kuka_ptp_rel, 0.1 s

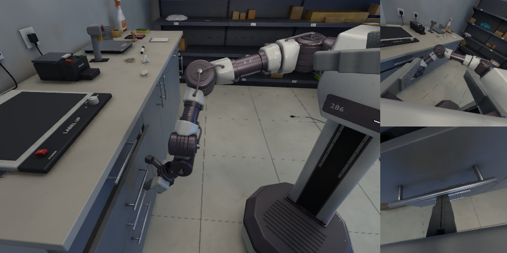R joints 80 36 -124 76 -47 -43 -3, 629 -424 15, 48 -50 -72, -71 -70 0, 0. L joints 92 32 -41 96 -67 41 -90, 450 -17 590, -22 -93 -29, -98 20 9, 104. Torso joints 586. Camera 785 51 666, -51 -62 -60, -77 64 -1

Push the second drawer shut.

R: PTP_REL {A1 -0.13, A2 -0.15, A3 -0.21, A4 -1.64, A5 1.08, A6 1.12, A7 -1.25}
